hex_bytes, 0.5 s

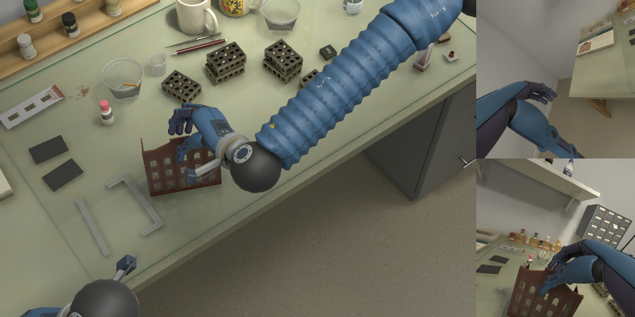R -124 1234 855, -53 81 24, -17 -38 91, 38, tips 15 15 144, 23 68 143, 6 68 142, -10 68 137. L -272 1147 421, 0 100 0, 99 0 -17, 116, tips 15 27 139, 23 -111 142, 6 -111 142, -10 -112 137. Camera 1410, -1 83 55, 100 1 0

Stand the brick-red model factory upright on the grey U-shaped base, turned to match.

7CA7F5831800800800CCA80085E80180178780980178C8098017A3800800800800800800800000800800800800800800800800800800800800
